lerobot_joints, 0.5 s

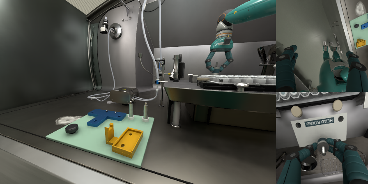R joints 96 120 -89 65 -72 98 124, 237 -723 1110, 3 3 -100, 92 38 4, 20, tips 0 -18 144, 12 19 146, -12 18 146. L joints 115 65 -60 94 -62 115 -26, 398 189 1249, 0 0 -100, 0 -100 0, 126, tips 0 75 145, 12 -74 147, -12 -74 147. Torso joints 481. Base. Head -45 12. Camera 174 -66 1090, 69 -69 -21, -71 -71 0
{"right_j1.pos": 96.1, "right_j2.pos": 120.0, "right_j3.pos": -89.1, "right_j4.pos": 65.4, "right_j5.pos": -72.5, "right_j6.pos": 98.4, "right_j7.pos": 124.1, "right_grip.pos": 16, "right_thumb_x.pos": 0.0, "right_thumb_y.pos": -18.2, "right_thumb_z.pos": 144.2, "right_index_x.pos": 11.5, "right_index_y.pos": 19.0, "right_index_z.pos": 146.0, "right_middle_x.pos": -11.5, "right_middle_y.pos": 18.2, "right_middle_z.pos": 145.9, "left_j1.pos": 114.9, "left_j2.pos": 65.3, "left_j3.pos": -59.8, "left_j4.pos": 94.4, "left_j5.pos": -61.8, "left_j6.pos": 115.5, "left_j7.pos": -25.9, "left_grip.pos": 100, "left_thumb_x.pos": 0.0, "left_thumb_y.pos": 75.1, "left_thumb_z.pos": 145.4, "left_index_x.pos": 11.5, "left_index_y.pos": -74.1, "left_index_z.pos": 146.5, "left_middle_x.pos": -11.5, "left_middle_y.pos": -74.1, "left_middle_z.pos": 146.5, "t1.pos": 481.2, "forward.pos": 0.0, "left.pos": 0.0, "turn_left.pos": 0.0, "pan.pos": -45.0, "tilt.pos": 11.9}

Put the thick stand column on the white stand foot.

{"right_j1.pos": 97.3, "right_j2.pos": 121.4, "right_j3.pos": -89.8, "right_j4.pos": 68.7, "right_j5.pos": -73.7, "right_j6.pos": 97.2, "right_j7.pos": 164.9, "right_grip.pos": 4, "right_thumb_x.pos": 0.0, "right_thumb_y.pos": 6.9, "right_thumb_z.pos": 132.2, "right_index_x.pos": 11.5, "right_index_y.pos": -3.6, "right_index_z.pos": 136.9, "right_middle_x.pos": -11.5, "right_middle_y.pos": -3.7, "right_middle_z.pos": 136.8, "left_j1.pos": 114.5, "left_j2.pos": 65.3, "left_j3.pos": -60.0, "left_j4.pos": 94.4, "left_j5.pos": -62.0, "left_j6.pos": 115.3, "left_j7.pos": -26.1, "left_grip.pos": 100, "left_thumb_x.pos": 0.0, "left_thumb_y.pos": 75.1, "left_thumb_z.pos": 145.4, "left_index_x.pos": 11.5, "left_index_y.pos": -74.1, "left_index_z.pos": 146.5, "left_middle_x.pos": -11.5, "left_middle_y.pos": -74.1, "left_middle_z.pos": 146.5, "t1.pos": 482.3, "forward.pos": -0.1, "left.pos": 0.1, "turn_left.pos": 0.0, "pan.pos": -45.0, "tilt.pos": 11.9}
